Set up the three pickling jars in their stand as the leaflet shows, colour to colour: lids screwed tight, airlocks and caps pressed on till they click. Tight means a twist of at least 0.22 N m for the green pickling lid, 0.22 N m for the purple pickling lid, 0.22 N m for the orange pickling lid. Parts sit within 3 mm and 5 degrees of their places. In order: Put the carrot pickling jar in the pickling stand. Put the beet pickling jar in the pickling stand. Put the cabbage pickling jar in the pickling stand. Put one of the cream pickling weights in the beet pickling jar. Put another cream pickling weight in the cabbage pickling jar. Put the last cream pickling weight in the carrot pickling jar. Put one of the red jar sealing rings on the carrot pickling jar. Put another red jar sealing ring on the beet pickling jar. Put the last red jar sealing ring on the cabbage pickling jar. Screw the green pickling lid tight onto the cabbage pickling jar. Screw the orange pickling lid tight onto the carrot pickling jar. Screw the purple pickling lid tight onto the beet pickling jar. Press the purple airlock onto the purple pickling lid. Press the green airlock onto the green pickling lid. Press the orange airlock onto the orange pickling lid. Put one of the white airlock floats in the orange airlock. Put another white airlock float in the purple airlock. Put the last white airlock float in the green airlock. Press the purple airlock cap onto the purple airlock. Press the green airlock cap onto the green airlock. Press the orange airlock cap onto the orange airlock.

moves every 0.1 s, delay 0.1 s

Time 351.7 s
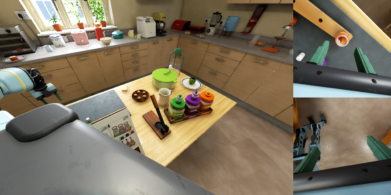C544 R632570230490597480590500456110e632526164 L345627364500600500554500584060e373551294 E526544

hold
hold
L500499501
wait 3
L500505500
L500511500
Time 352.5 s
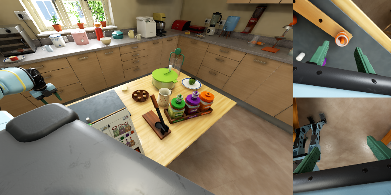C544 R632570230490597480590500456110e632526164 L345627364500600500554500584060e373551295 E526544

L500517500
L500520500
L500521501
L499519500
L500515500
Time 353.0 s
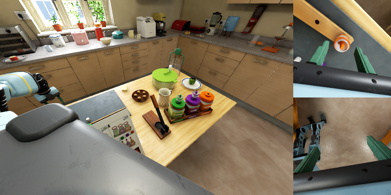C544 R632570230490597480590500456110e632526164 L345636364500600500554500584060e376555298 E526544

L500510500
L500505501
hold
L500500500
L500500500500500500469
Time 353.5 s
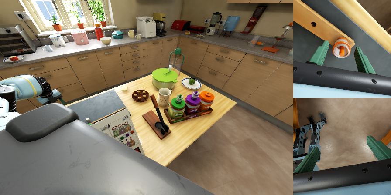C544 R632570230490597480590500456110e632526164 L345641364500600500554500584060e378557300 E526544

hold
hold
hold
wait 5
L501501500
L501501499
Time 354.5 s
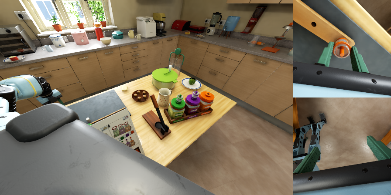C544 R632570230490597480590500456110e632526164 L345641364500600500554500584040e378557300 E526544

hold
hold
hold
L500496500
L500489499
L501479499
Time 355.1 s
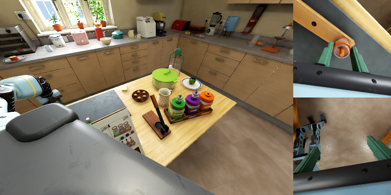C544 R632570230490597480590500456110e632526164 L345641364500600500554500584040e377557299 E526544

L501475499
L500480499
L500487500
hold
hold
